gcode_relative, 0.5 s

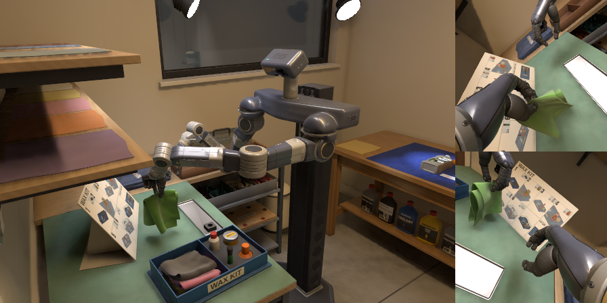R 465 -298 965, 18 13 -97, 98 1 19, 31, tips 15 24 124, 23 69 125, 6 70 126, -10 41 66, -22 39 59. L 605 -100 988, 1 -3 -100, -3 100 -3, 1, tips 16 -38 123, 24 -54 125, 7 -53 124, -10 -43 56, -22 -42 51. Base. Camera 955 988 1576, -49 -80 -35, -85 53 -3

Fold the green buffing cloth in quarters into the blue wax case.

T1 G91 G1 X0.0 Y0.0 Z0.0 A0.0 B0.0 C0.0 S31.1
T2 G91 G1 X0.0 Y0.0 Z0.0 A0.0 B0.0 C0.0 S0.0
